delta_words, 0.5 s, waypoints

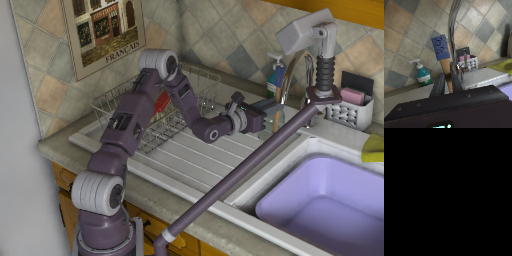R 173 922 1523, 75 12 65, 65 0 -76, 19. Camera 1932, -4 54 84, 100 6 0

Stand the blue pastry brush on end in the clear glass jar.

R left 4 up 1 near 4 tipaway 0 open 17
